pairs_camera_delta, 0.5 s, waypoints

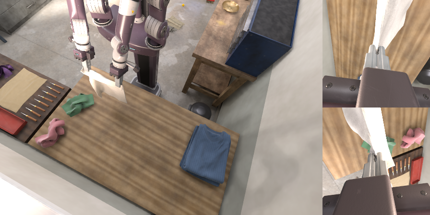R -418 -221 825, -22 65 73, -37 63 -68, 4. L -234 -129 803, -24 65 72, 37 -62 69, 4. Base. Camera 1884, 7 -36 -93

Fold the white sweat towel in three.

R: position x=+30 y=-18 z=-92 rotation rx=-8.1 ry=-4.0 rz=+1.0 grip=-1 | L: position x=+37 y=-13 z=-96 rotation rx=-8.6 ry=-3.6 rz=+0.5 grip=-2 | base forward=+0 left=+0 turn_left=+0.0
